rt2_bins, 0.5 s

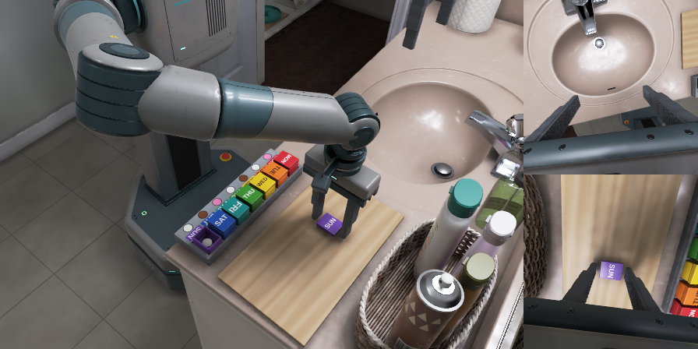R 641 -124 30, 0 0 -100, -100 -5 0, 57. L 550 283 243, 0 0 -100, 0 -100 0, 128. Camera 899 -579 726, -47 48 -74, 71 70 0

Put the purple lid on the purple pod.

0 128 128 128 128 128 128 181 128 128 128 128 128 128 0
